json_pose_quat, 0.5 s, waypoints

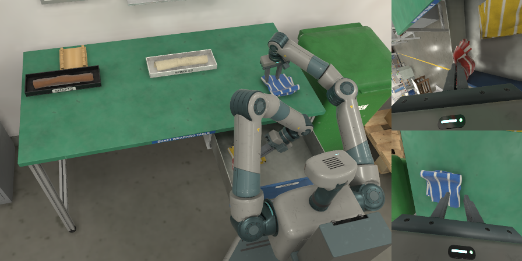R 762 -118 952, 14 -17 -98, 0 99 -17, 43. L 367 110 895, -1 69 -73, 4 -72 -69, 3. Base. Camera -380 605 2195, 58 -18 -80, -23 -97 5
{"right": {"position": [0.762, -0.118, 0.952], "rotation": [0.068, -0.007, 0.994, -0.084], "gripper": 0.043}, "left": {"position": [0.367, 0.110, 0.895], "rotation": [0.371, -0.929, -0.019, -0.003], "gripper": 0.003}, "base": [0.000, 0.000, 0.000]}

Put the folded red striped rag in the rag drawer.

{"right": {"position": [0.764, -0.117, 0.951], "rotation": [0.068, -0.008, 0.994, -0.086]}, "left": {"position": [0.363, 0.111, 0.878], "rotation": [0.380, -0.925, -0.018, -0.002], "gripper": 0.004}}
